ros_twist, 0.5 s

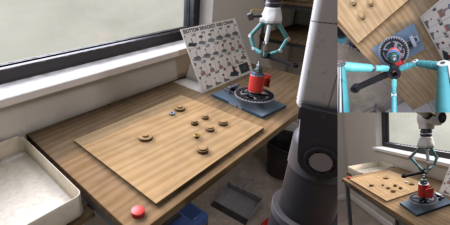R 264 -663 187, 0 0 -100, 16 -99 0, 27, tips 0 -18 167, 17 11 166, -18 11 168. Base. Camera 13 477 532, 46 -76 -46, -86 -52 0

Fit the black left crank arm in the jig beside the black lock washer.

twist: {linear: {x: 0.025, y: 0.021, z: -0.021}, angular: {x: -0.05, y: 0.07, z: 0.04}}
gripper: {position: 0.012}
thumb: {thumb_x: 0.000, thumb_y: 0.000, thumb_z: 0.000}
index: {index_x: 0.000, index_y: 0.000, index_z: 0.000}
middle: {middle_x: 0.000, middle_y: 0.000, middle_z: 0.000}
cmd_vel: {linear: {x: 0.000, y: 0.000}, angular: {z: 0.000}}
